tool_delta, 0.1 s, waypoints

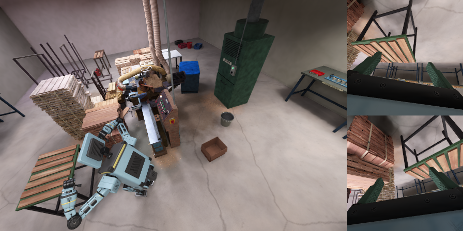R -1035 1311 912, -61 79 11, -17 1 -99, 110. L -1134 1309 382, -61 79 11, -17 0 -99, 110. Base. Camera 1660, -6 71 70, 100 8 0

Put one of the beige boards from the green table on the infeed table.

R499500502500500501500 L499500503500501500500 B546483523
